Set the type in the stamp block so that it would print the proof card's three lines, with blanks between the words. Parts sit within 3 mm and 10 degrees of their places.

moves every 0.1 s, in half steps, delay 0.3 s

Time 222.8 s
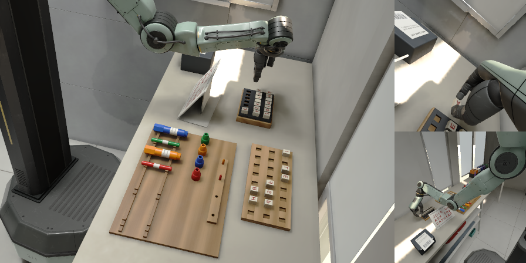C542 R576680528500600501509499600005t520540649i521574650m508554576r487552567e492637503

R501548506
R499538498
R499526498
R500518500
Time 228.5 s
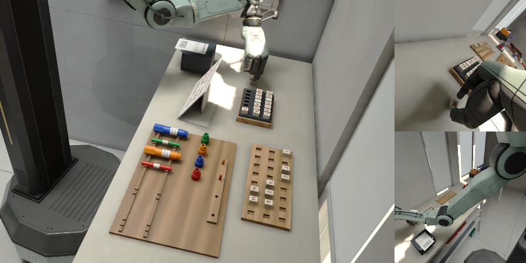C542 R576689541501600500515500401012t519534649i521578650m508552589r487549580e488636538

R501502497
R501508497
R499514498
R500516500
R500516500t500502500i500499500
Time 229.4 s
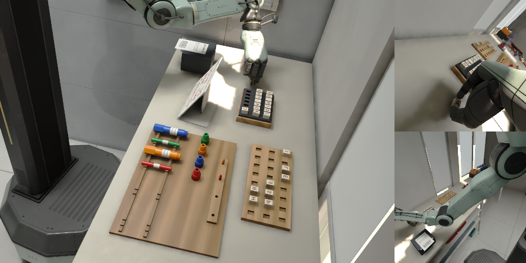C542 R576693541500600500516500401010t519536649i521577650m508552589r487549580e488636537

Rt500503499i500496499r500500499
Rt501508497i501492497m500500497r500500497
Rt501512496i502488496m500499496r500500496
hold
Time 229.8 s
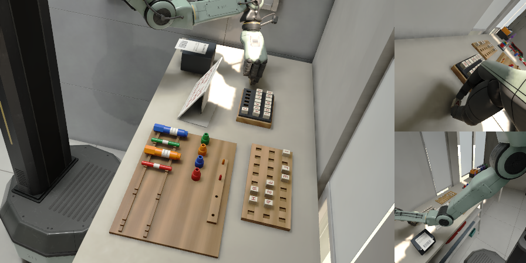C542 R576693541500600500515500401006t519539649i521574651m508552589r487549580e488637537

Rt501512497m500500496r500500497
Rm500500496r500500497
Rm500500496r500500497
R500498500m500500496r500500497
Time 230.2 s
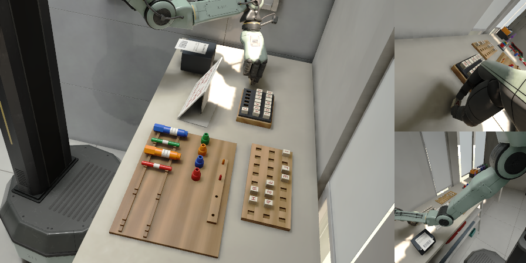C542 R576693541500600500515500401004t519539648i521573650m508551586r487549576e488637537

R500484500m500500496r500501497
R500468500
R499460498m500501497r500501497
R500458496499498503500
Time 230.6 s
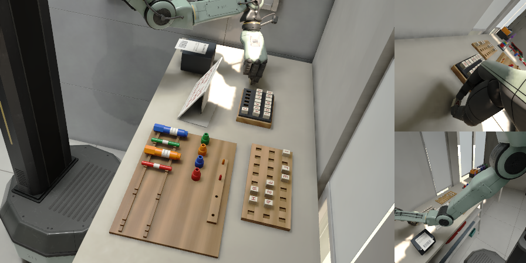C542 R576693541500600500516500401004t519540648i521573650m509552580r487549572e488637537

R497458479498486501500
R491460458499470498500m500502499r500502498
R484476439499458498500
R481490427497450499500
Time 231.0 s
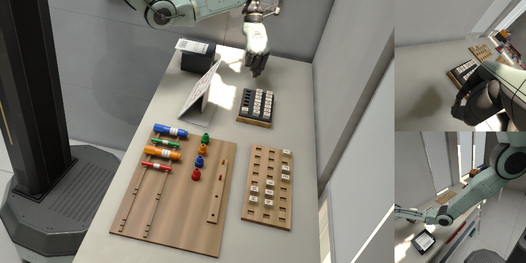C542 R576684540500600500518500402004t519540648i521573650m509553577r487550569e488636537

R479500419497444499500
R480502415498440496500
R479500413498438496500
R478500415496440497500
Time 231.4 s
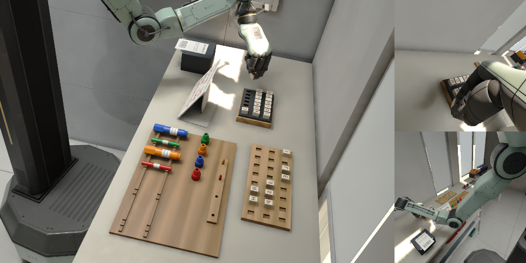C542 R573679526501600499549499413005t519540648i521574650m509554576r487552567e477647528

R479500417496442497500
R480502421498444496500
R485506434499452498500
R489512452497466499500
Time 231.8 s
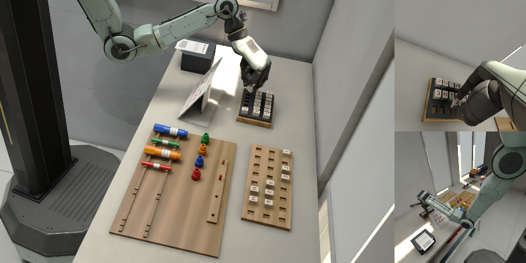C542 R568679505503600498586496449005t519540648i521574650m509554576r487552567e459658513

R494512474499482498500
R496508491
hold
hold
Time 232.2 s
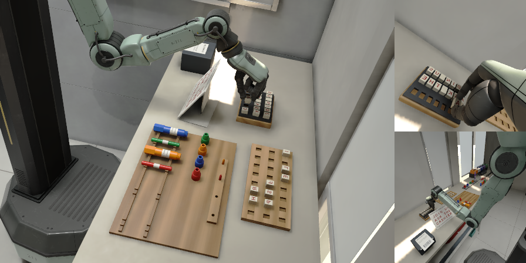C542 R566681494505600499596495473005t519540648i521574650m509554576r487552567e454659507

hold
R500512500498500501500
R498522501
R498522501
R500518500
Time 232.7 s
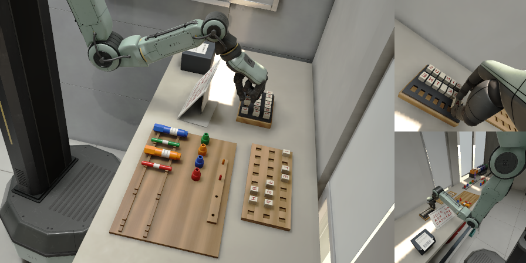C542 R565682494505600499596495474005t519540648i521574650m509554576r487552567e453660507

R500516500
R500512500
R500508500t502512497
hold
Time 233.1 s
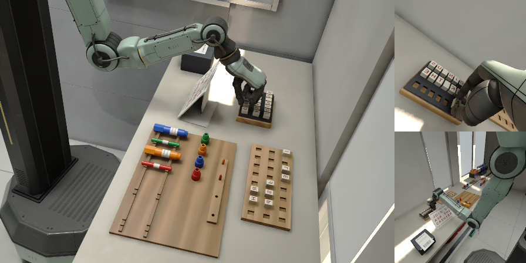C542 R565686494505600498596495474005t519540648i521574650m509554576r487552567e452660507

hold
hold
R500508500
R500512500
R500512500
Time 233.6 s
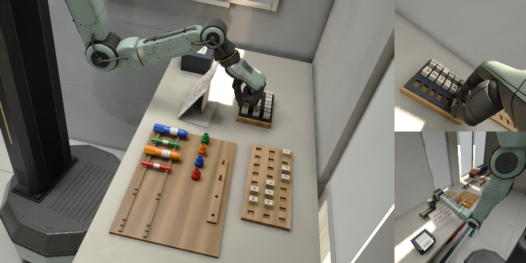C542 R565687494505600498596495474005t520540648i521573650m509554576r487552567e451660507

Rt502509498i501492498
Rt500503499i500497499
R500506500t500499500i500501500
R498504501
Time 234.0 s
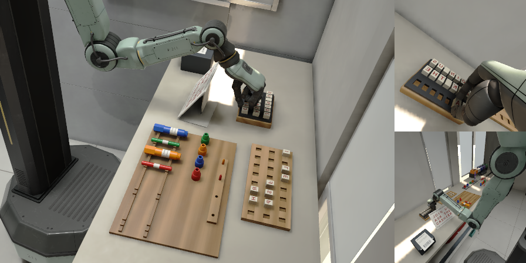C542 R565688494505600498596494474005t520540649i521573650m509554576r487552567e451660507

R497502499i500502500
R497500499t500499500
R498496501t500498500i499503500
R498478501
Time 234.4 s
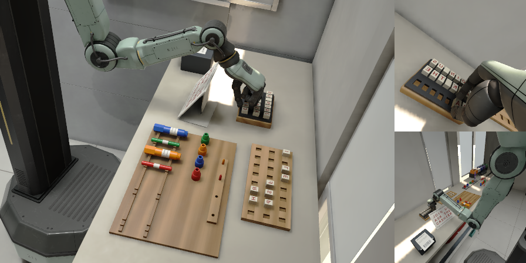C542 R565688494505600498596494474007t519538649i521574650m509554576r487552567e451660507

R501460493i500502500
R505460460t500498500m500500502r500499502
R509472425499500503500m500498505r500497507
R512486399497498504500m499500507r500497509
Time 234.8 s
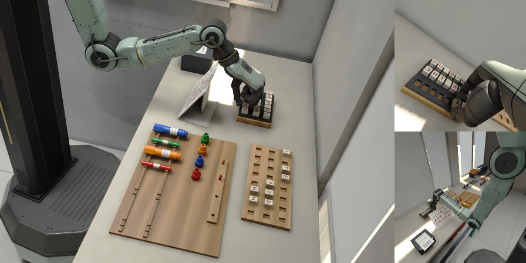C542 R565685494505600498596495474011t519536649i521577650m509554576r487552567e452660507

R512496386495498504500r500498508
R513500381495500504500m500500506r500500505
R514498380t500502500m500499507r500500504
R514498380496500502500
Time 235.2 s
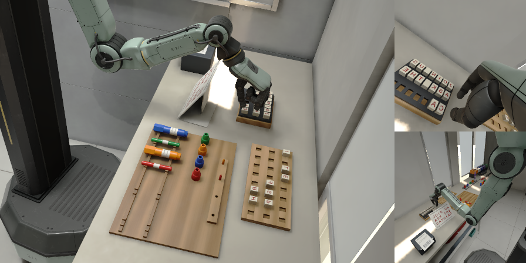C542 R566680480504600497597496475012t519535649i521578650m508553581r487549573e457658502

R513498381495500503500t501506499i500496499m500500502r499500500
R513500383495500503500t501500500i499498500m500500501r500500501
R513500383495498503500t501503500i500498500r500500499
R513498383495498503500t501506499i501495499m500500497r500500498
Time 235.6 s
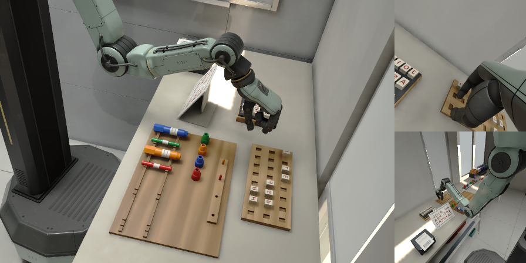C542 R569680453501600495597498475011t519536649i521578650m508553589r487548579e465653491

R512500386494500501500t500499500i500501500m500500501r500500501
R511510397494500501500i499501501m500500501r500500501
R510522418t499495501i499503501
R506534453
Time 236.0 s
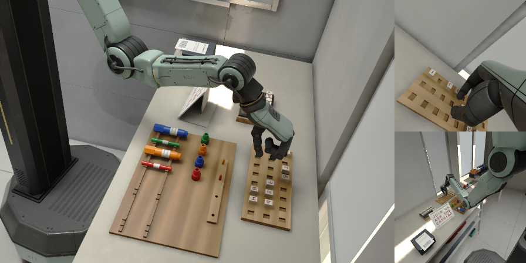C542 R572680423498600492597500477003t521541648i521573649m508553588r486549578e475643475

R502540486
R501526502
hold
R502500504498500501500
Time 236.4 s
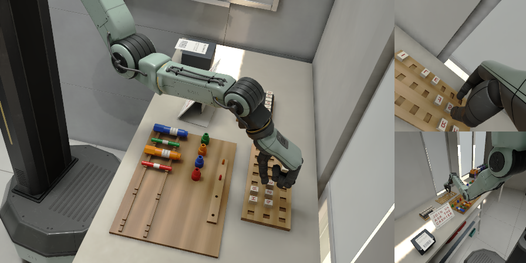C542 R574684408497600491597501477009t520537649i521576650m508553589r486548580e477638468

hold
hold
R498502501
R496504500
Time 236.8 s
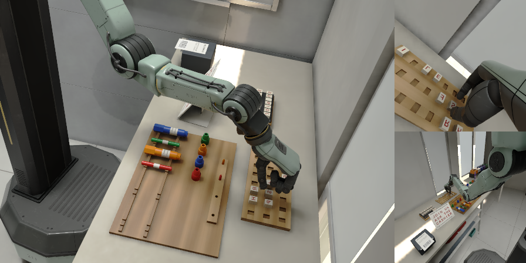C542 R574687409497599489597500477009t520536649i521576650m508553590r486548580e477638469

R497510499502500499500
R500516500
R500518500
R500516500t500503500i500499500
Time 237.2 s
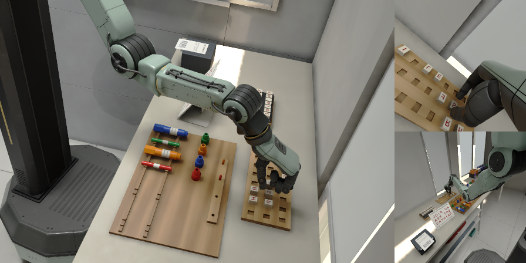C542 R574688409497599489597500477009t520536649i521576650m508553590r486548580e477638469

R500510500t500506500i501495500
Rt500506500
Rt500502500i500499500
Rt500506498i500495498m500500499r500500499
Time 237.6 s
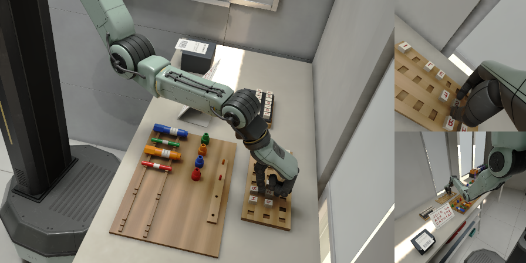C542 R574692409497599490597500477007t520538649i521576650m508553590r486548580e477639469

Rt501511496i501490496m500499496r500500496
Rt501513496i502488496
Rm500500496r500500496
R500498500i502488497m500500496r500500497
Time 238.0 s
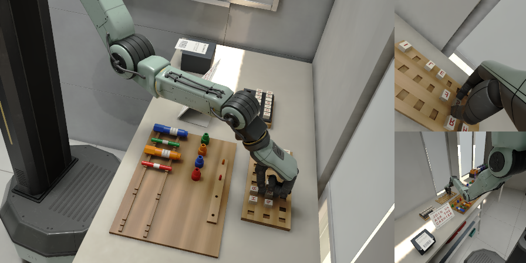C542 R574692409497599490597500477006t520539649i521575650m508553589r486548579e477639469

R500484500m500500496r500500497
R501466502m500500496r500501497
R500456504
R500454513500494500500t502513496m500500496r500501497
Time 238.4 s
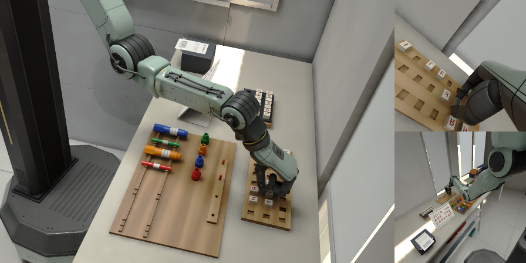C542 R574692409497599490597500477004t519540649i521574650m508552584r487549574e477639469

R501462544500478500500
R502474579500462500500m500500497r500501497
R501488606500450500500m500501498
R501496619500444500500
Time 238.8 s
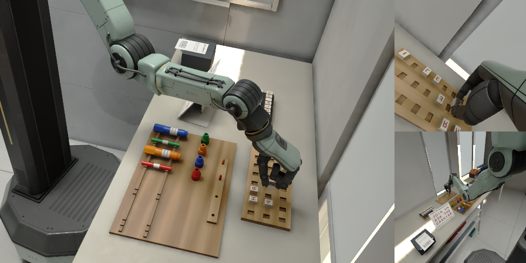C542 R574682411498599490598500481004t520540649i521574650m508552579r486550570e476639470

R502502621503442501500m500501499r500501499
R502502621503440501500
R502500621503440501500
R502500621503440501500
